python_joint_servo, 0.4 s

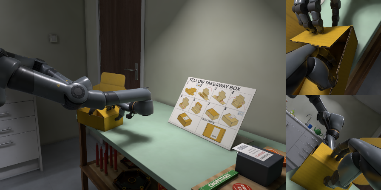R joints 55 24 -14 35 112 -102 -95, 606 -105 886, -17 66 -73, -20 70 68, 54, tips 17 12 123, 27 82 124, 6 83 125, -16 82 121. L joints 66 41 -83 103 51 -60 62, 548 -14 825, -21 5 -98, -89 40 21, 29, tips 17 -26 123, 26 -72 125, 6 -70 126, -15 -69 121. Torso joints 632. Base. Camera 56 -1101 1261, 58 78 -23, 80 -60 2
right.servo_j([0.958, 0.413, -0.246, 0.605, 1.949, -1.786, -1.665])
right.gripper.move(0.054)
right.move_thumb(0.017, 0.012, 0.123)
right.move_index(0.027, 0.082, 0.124)
right.move_middle(0.006, 0.083, 0.125)
right.move_ring(-0.016, 0.082, 0.121)
left.servo_j([1.150, 0.713, -1.444, 1.790, 0.881, -1.049, 1.079])
left.gripper.move(0.029)
left.move_thumb(0.017, -0.026, 0.123)
left.move_index(0.026, -0.072, 0.125)
left.move_middle(0.006, -0.070, 0.126)
left.move_ring(-0.015, -0.069, 0.121)
torso.move(0.632)
base.move(0.000, 0.000, 0.000)

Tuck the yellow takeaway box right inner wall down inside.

right.servo_j([0.969, 0.409, -0.244, 0.586, 1.943, -1.790, -1.674])
right.gripper.move(0.053)
right.move_index(0.027, 0.082, 0.125)
right.move_middle(0.006, 0.080, 0.125)
left.servo_j([1.154, 0.698, -1.451, 1.773, 0.897, -1.054, 1.065])
left.gripper.move(0.030)
left.move_index(0.026, -0.076, 0.126)
left.move_middle(0.006, -0.069, 0.125)
